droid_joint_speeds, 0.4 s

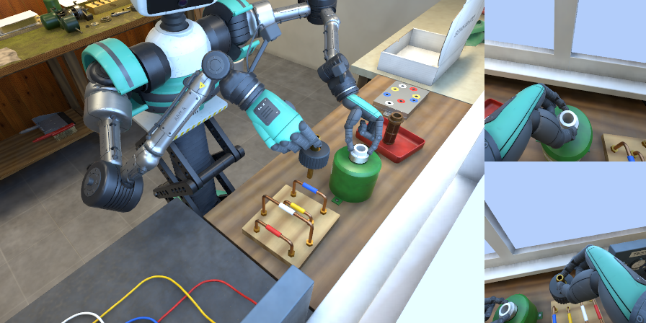R joints 73 36 -39 117 45 -92 94, 550 -67 1147, 29 60 -74, 90 -43 1, 3, tips 15 35 124, 16 60 125, 7 45 62, -10 43 56, -22 42 51. L joints 111 63 -109 119 45 -45 118, 571 139 996, 29 -59 -75, -90 -43 -1, 19, tips 16 -23 124, 16 -68 126, 6 -45 63, -10 -42 56, -22 -42 51. Torso joints 237. Base. Camera 796 -479 1544, -53 49 -69, 71 70 -6

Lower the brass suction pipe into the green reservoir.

[0.00, 0.00, 0.00, 0.00, 0.00, 0.00, 0.00, 1.00, 0.000, 0.000, 0.000, 0.000, 0.000, 0.000, 0.000, 0.000, 0.000, 0.000, 0.000, 0.000, 0.000, 0.000, 0.000, 0.00, 0.00, 0.00, 0.00, -0.01, 0.00, 0.00, 0.69, -0.001, 0.026, 0.000, 0.001, -0.030, 0.000, 0.000, 0.003, 0.010, 0.001, 0.001, 0.008, -0.001, 0.002, 0.006, 0.000, 0.000, 0.000, 0.000]
